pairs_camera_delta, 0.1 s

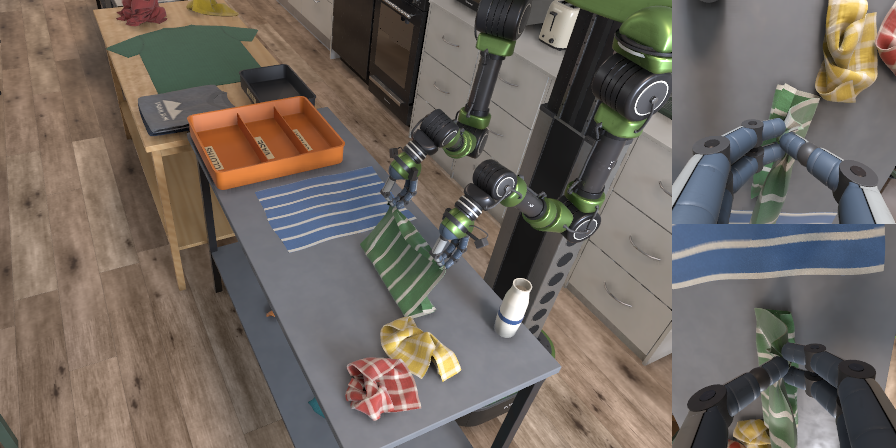R 161 -59 1487, -18 78 60, 88 -14 44, 0, tips 0 -5 141, 12 7 145, -12 6 144. L 259 90 1323, -18 78 60, -82 22 -53, 0, tips 0 5 142, 12 -7 145, -12 -6 145. Base. Camera 1083, 5 -75 -65

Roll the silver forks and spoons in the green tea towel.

R: position x=+0 y=-4 z=-4 thumb thumb_x=+0 thumb_y=+17 thumb_z=-10 index index_x=+0 index_y=-18 index_z=-9 middle middle_x=+0 middle_y=-15 middle_z=-8 | L: position x=+0 y=-4 z=-4 rotation rx=+0.0 ry=+0.0 rz=+0.1 thumb thumb_x=+0 thumb_y=-20 thumb_z=-13 index index_x=+0 index_y=+19 index_z=-10 middle middle_x=+0 middle_y=+16 middle_z=-8 | base forward=+0 left=+0 turn_left=+0.0
